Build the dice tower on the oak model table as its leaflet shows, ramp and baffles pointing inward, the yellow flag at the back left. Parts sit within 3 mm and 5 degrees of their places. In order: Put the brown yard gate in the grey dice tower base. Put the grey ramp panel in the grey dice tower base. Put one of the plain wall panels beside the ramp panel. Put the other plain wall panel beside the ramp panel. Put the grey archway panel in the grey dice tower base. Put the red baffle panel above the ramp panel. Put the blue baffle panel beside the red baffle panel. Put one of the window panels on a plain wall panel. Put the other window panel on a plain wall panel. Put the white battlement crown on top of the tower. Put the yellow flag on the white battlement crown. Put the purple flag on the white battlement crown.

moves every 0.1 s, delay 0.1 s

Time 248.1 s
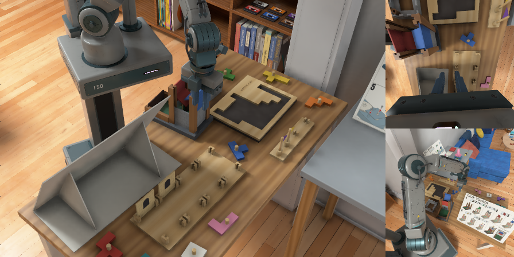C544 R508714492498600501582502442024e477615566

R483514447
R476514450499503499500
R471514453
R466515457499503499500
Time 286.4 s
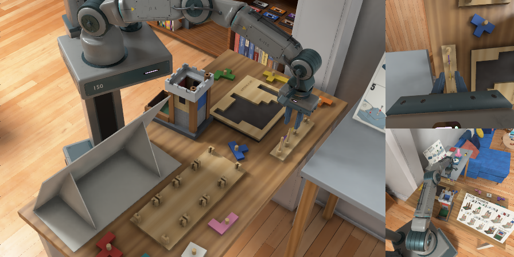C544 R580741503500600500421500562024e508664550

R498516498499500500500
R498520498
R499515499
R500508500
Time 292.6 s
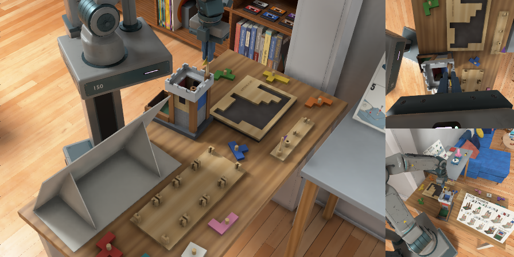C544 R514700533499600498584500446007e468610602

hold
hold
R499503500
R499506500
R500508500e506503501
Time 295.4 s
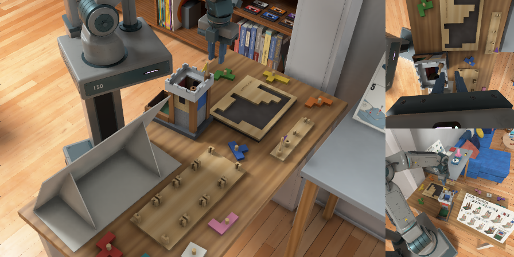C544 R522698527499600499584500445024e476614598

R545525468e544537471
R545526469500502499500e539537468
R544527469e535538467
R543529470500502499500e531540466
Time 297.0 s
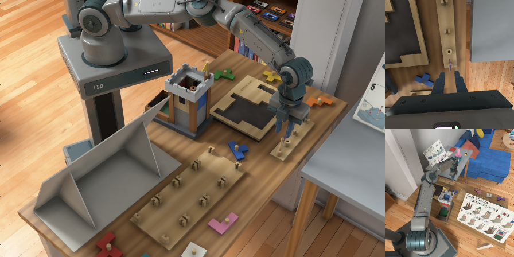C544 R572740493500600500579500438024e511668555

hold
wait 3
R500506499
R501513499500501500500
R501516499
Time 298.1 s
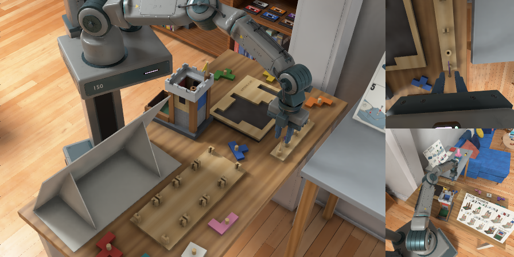C544 R572747493500600500578500438024e512671555

R500502500
hold
hold
hold
R500499500500500500476
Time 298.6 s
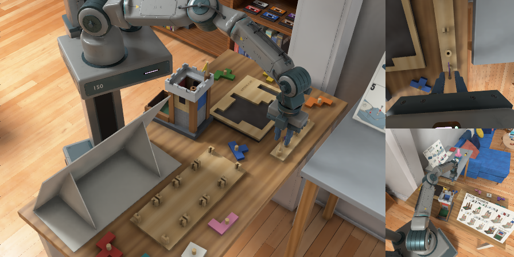C544 R572748493500600500578500438024e512672555

hold
hold
hold
hold
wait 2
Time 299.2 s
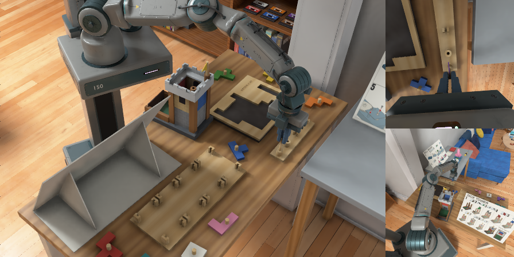C544 R572748493500600500578500438007e512672555

hold
R499486500
R499472500500498500500
R495460501500490500500e496479506
R490461501500481500500
R486467501500473500500
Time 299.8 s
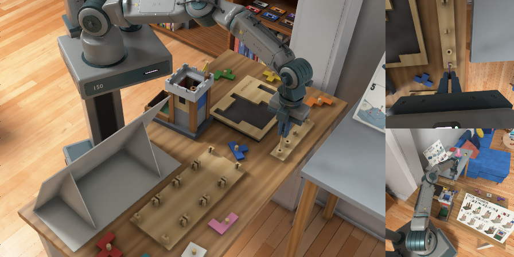C544 R571739493500600500581500442007e511667555

R484476501500469500500
R483482501500467501500
R483483502500467501500
R483483502501467501500
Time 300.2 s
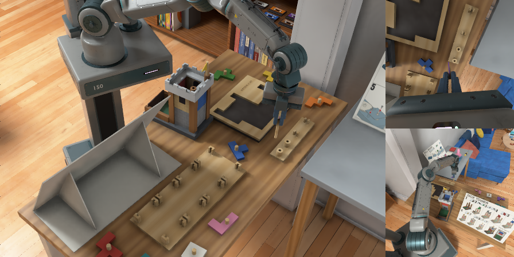C544 R566728494500600500598500479007e508656559

R483483501501467501500
R482484501500467501500e490479505
R482484502500467500500e489478507
R481484504500467500500e488477507
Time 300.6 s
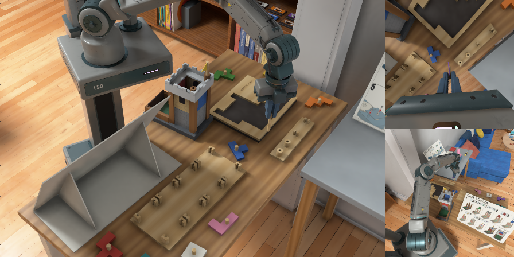C544 R559722494500600501597500524007e504647560

R479483504500467501500e486476505
R478484505500467501500e484475506
R477483507501467501500e483475506
R476484508501467501500
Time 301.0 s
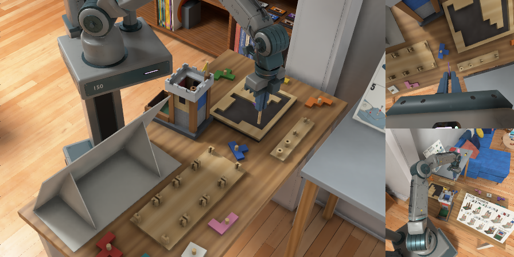C544 R551715496499600501576500565007e498637563

R474484508500467501500
R473484509500467501500
R472483510500467501500
R472483511500467501500
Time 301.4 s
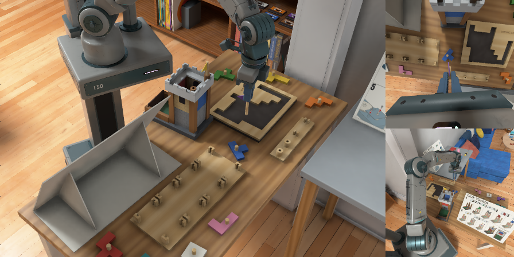C544 R541709499499600501539500592007e490626566

R470483512500467500500
R469483513500467500500e469475509
R467484513500467501500
R468484514500467501500
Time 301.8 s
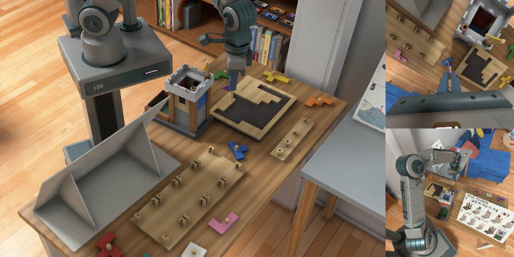C544 R529702504499600500494500600007e477615569

R467484514500467501500
R466483514500467501500
R466484514500467501500
R467486515500467501500
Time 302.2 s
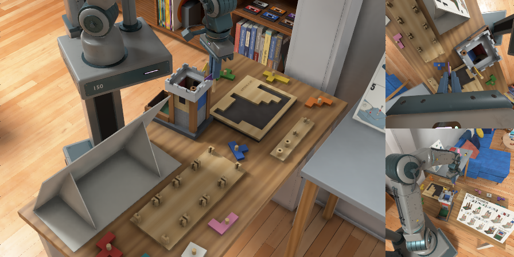C544 R516696510498600499450500587007e462606572

R469491514500469501500
R476504511500476501500
R485516506500485501500
R494515503500493501500
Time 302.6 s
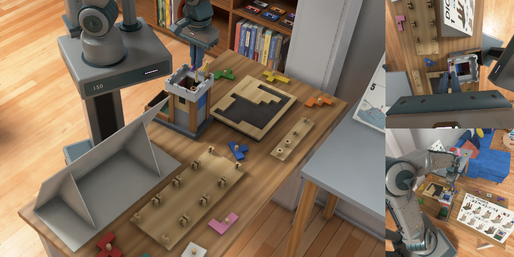C544 R504692515498600498419500559007e448600574

R498506501500498500500
R499500500
hold
hold
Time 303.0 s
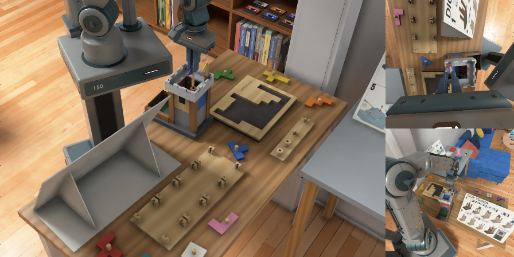C544 R502696516498600498416500554007e447600574

R500500500
hold
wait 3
R501501500
R501502499
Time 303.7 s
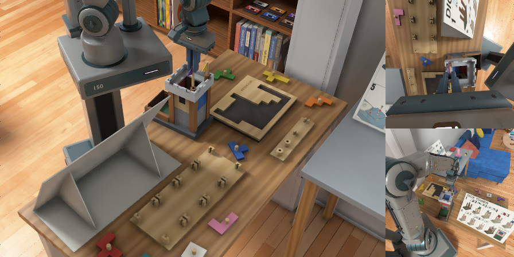C544 R502696516498600498416500554007e447600574

R501502499
R500502500
R500503500
R500505500
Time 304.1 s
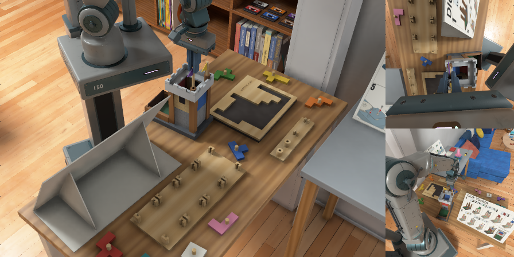C544 R503697515498600498416500554007e448601574

R500505500
R500505500
R500504500
R500503500
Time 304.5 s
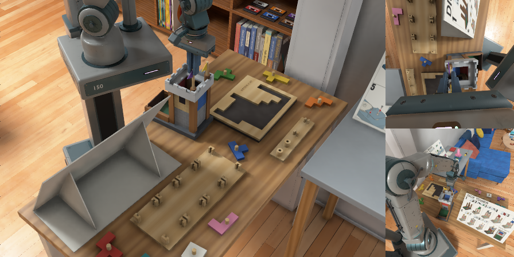C544 R503699515498600498416500554007e449601573

hold
hold
R500500500
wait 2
R500503500
R500506500
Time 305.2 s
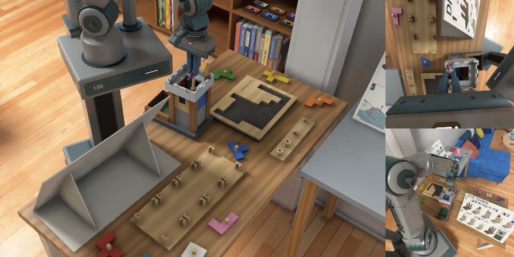C544 R503700515498600498416500554007e449601573

R500508500
R500508500
R499507500
R500507500
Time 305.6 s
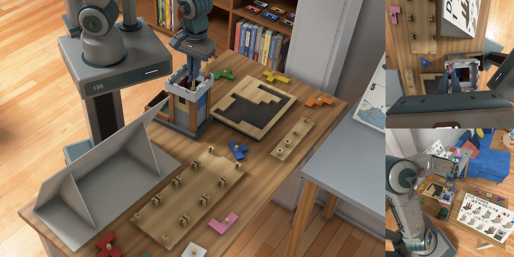C544 R503703515498600498416500554007e451601573

hold
R500502500
hold
hold
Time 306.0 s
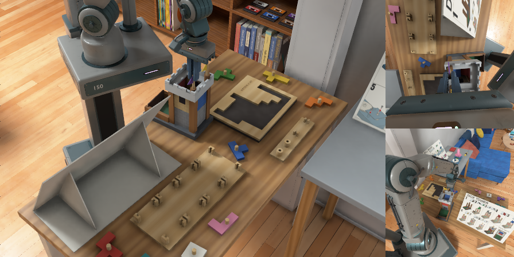C544 R503705515498600498416500554007e452602572

R500500500499500500517
Re502500503
hold
hold
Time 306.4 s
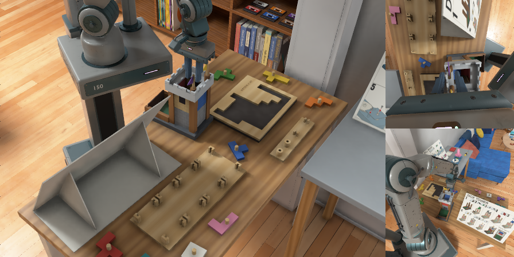C544 R503704515498600497416500554024e452602573

hold
hold
R500490500
R499478501
R495466504
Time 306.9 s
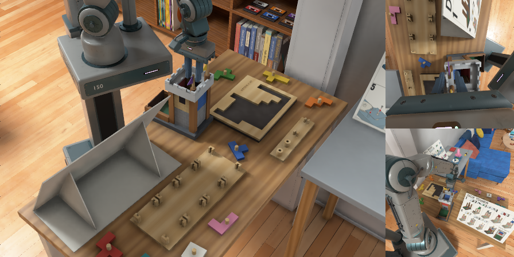C544 R503704515498600497416500554024e452602573

R488462509
R478467517501500500500
R470476524
R470486524
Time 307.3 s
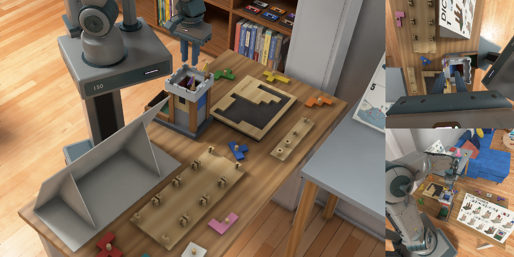C544 R498690519498600497416500554024e439598576

R478491518500500500500
R488496509
hold
hold
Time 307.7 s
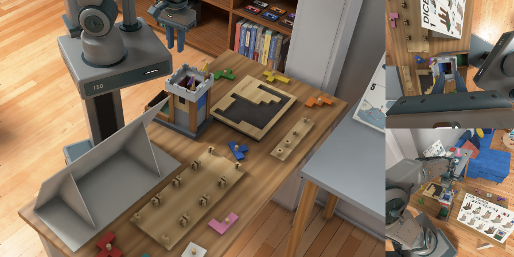C544 R489685526499600497416501554024e424597579

hold
R500500500
hold
hold
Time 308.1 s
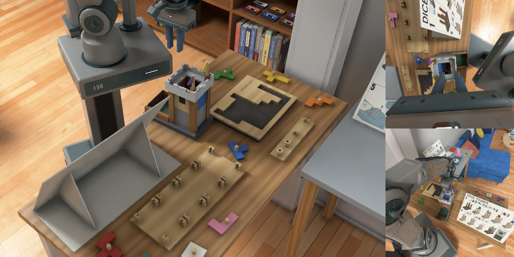C544 R489686526498600497416500554024e424597579

hold
hold
hold
hold
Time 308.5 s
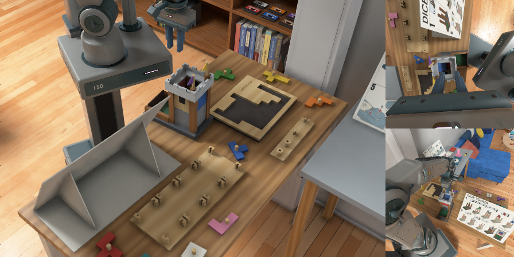C544 R489686526498600497416500554024e424597579

hold
hold
hold
hold
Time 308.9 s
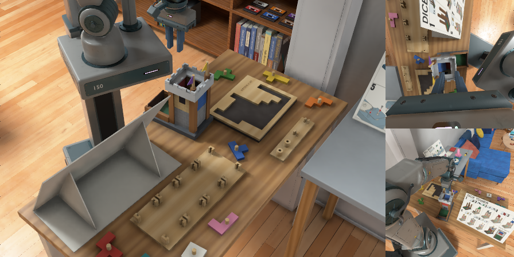C544 R489686526498600497416500554024e424597579

done
